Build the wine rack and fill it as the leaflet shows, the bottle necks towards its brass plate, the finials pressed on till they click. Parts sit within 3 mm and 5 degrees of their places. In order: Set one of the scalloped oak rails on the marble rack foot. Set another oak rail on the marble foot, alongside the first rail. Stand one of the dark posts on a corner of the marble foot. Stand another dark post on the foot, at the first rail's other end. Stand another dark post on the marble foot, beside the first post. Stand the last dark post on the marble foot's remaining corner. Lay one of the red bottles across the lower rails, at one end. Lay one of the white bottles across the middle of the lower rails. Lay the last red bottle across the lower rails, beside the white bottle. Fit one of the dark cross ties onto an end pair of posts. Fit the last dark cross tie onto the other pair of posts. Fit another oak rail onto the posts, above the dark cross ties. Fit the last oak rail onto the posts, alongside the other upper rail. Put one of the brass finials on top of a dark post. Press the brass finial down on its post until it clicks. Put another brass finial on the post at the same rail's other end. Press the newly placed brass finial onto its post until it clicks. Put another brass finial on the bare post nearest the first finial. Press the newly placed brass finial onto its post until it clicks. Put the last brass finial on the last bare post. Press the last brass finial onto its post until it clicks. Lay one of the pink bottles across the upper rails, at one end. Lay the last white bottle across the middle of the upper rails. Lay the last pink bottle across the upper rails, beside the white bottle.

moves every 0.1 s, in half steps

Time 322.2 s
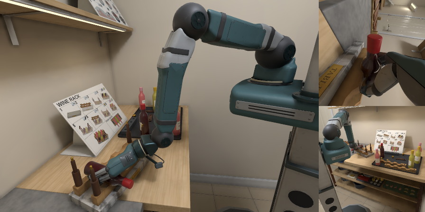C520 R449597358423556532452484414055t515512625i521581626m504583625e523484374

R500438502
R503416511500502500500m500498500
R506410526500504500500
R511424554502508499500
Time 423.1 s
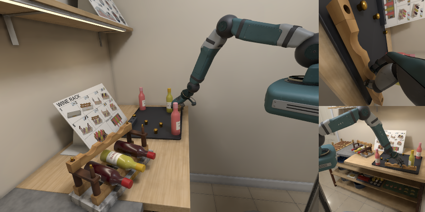C520 R531602514518582554402513514018t515530624i521563625m504563624e580479451

R500412498t504532486
R500408500
R500408500i498480492
R500404498
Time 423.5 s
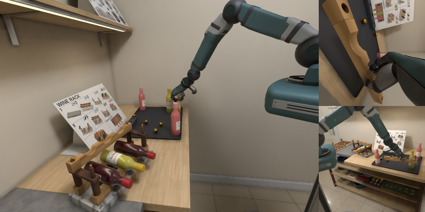C520 R531583514518582554402512514018t515530623i522563625m504563624e585465446

R498402493498502501500
R489402477495504505500
R480408458490504506500t504531487
R469428434488504507500
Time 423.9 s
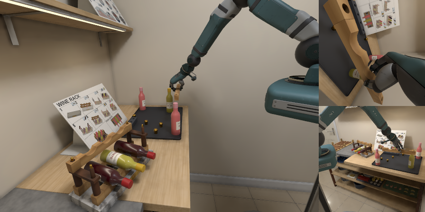C520 R528563507516585550402509516018t515530624i521563625m504563624e590451437

R461450418485506511500
R455466410482508512500
R452474405481508512500
R453478403481506512500
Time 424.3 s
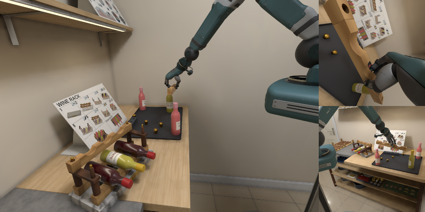C520 R519556488511592538402503520018t515530624i521563625m504563624e590444427

R453478401481506512500
R453480401479506509500
R451478401479506509500
R451478401479506509500
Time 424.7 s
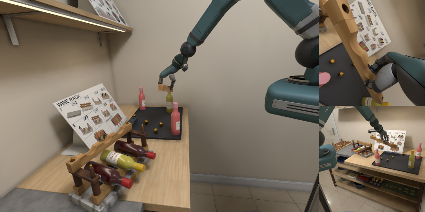C520 R509552468505597525403499524018t515530624i521563625m504563624e589440418

R451480401480506507500
R451478401480506507500
R451478401480506507500
R451478401480506505500
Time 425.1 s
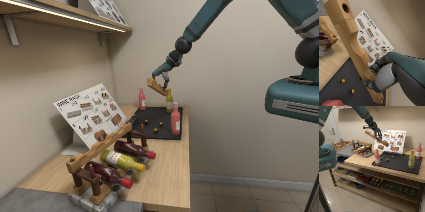C520 R499548447501599511404498528018t515530624i521563625m504563624e588438411

R453480401478506505500
R453478401479508503500
R452478399479508503500
R452478399481506503500
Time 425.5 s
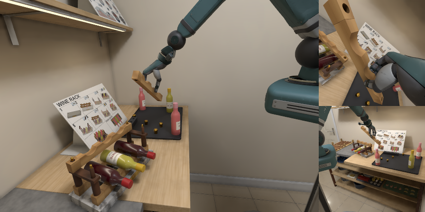C520 R489543427499600495406501533018t515530624i521563625m504563624e586437404

R453480401481506503500
R453480401479508501500
R454480399479508501500
R454478399479508501500
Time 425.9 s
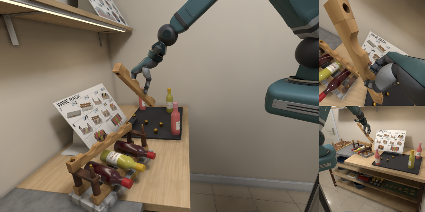C520 R479539406498598482408505538018t514530624i521563625m504563624e582439398

R455482402482510499500
R458506413482508499500
R465530427486508498500
R479546453492504500500
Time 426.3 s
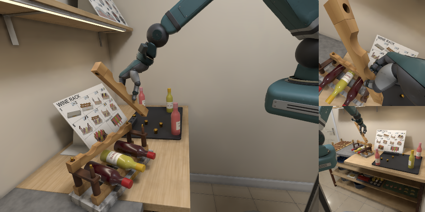C520 R471542389498596471410511543018t515530624i521563625m504563624e576444393

R493546480
R501530496
hold
hold
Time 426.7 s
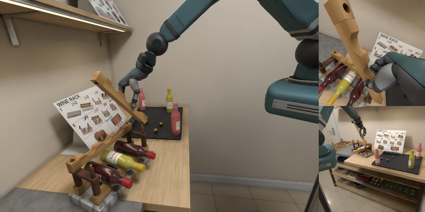C520 R470547388497595470410511543018t514530624i521563625m504563624e573446392

hold
R508506502499502506500
R514514503498504510500
R512516503498502508500
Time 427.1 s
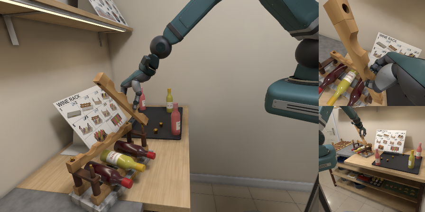C520 R472549388493595470411507544018t514530624i521563625m504563624e574446392

R504516501499500504500t505530487
R498520493500500502500
R493524486498500501500
R493524480498500501500
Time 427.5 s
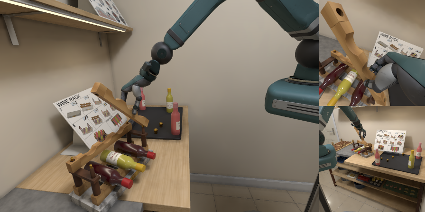C520 R471554387491595469410506544018t515530624i521563625m504563624e572447392

R492524475496500501500t504531487i499479491
R492526475495502503500
R492528475
R491528477498500501500
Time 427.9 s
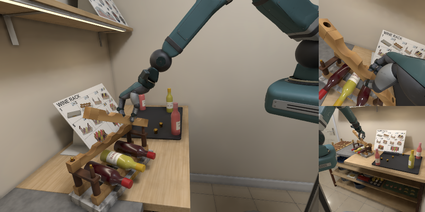C520 R469559382490594467411506544018t516530624i523563625m504563624e569451390

R493530480498500501500
R494532482
R496532483498500501500
R498532485498500501500
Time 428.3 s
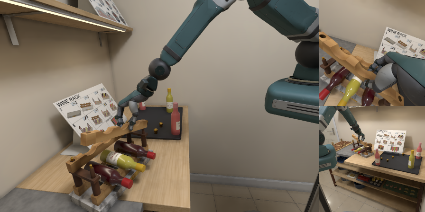C520 R468566379490593466410507544018t516530624i523563625m504563623e565455389

R499530487
R500518492498502501500i497478490
R501506494498502501500
hold
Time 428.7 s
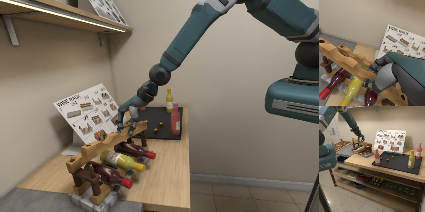C520 R468569378489593465411507544018t515530624i523563624m504563623e564458388

Rt504532486
hold
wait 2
R499498496
hold
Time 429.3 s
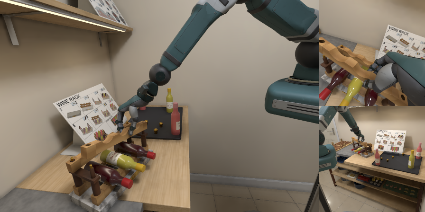C520 R468569378489593465411507544018t515530624i523563624m504563623e564458388

hold
hold
R501504496499500504500
R501508496499500506500
R503510497498500508500
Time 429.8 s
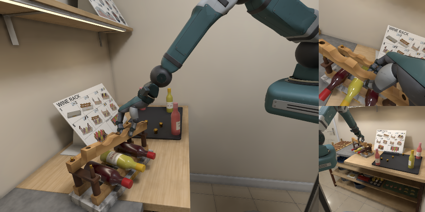C520 R468570377487593465410504544018t515530624i523563624m504563623e563458388

R501508496
R501506496499500504500
hold
hold
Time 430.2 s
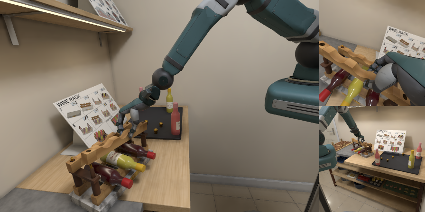C520 R468571377485592464410502544018t515530624i523563624m504563623e563459388

hold
R500502498
R500504498
hold
hold
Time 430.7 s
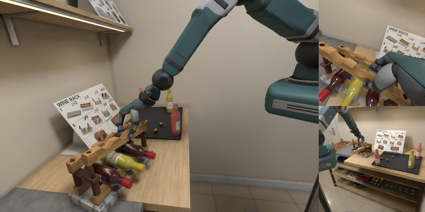C520 R468572377485592464410502544018t515530624i523563624m504563623e563459388

hold
R501506496
R501510496
R501508496
R501502496500500502500
